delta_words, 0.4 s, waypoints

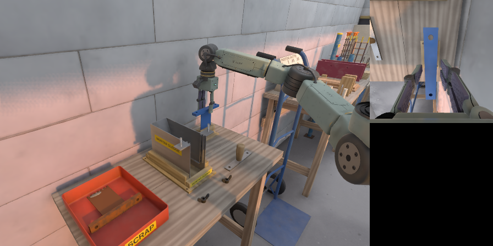R 97 377 907, 0 100 0, -70 0 71, 42. Base. Camera 527, 0 45 89, 100 0 0

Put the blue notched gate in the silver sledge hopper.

R tipaway 0 close 27 B500500500
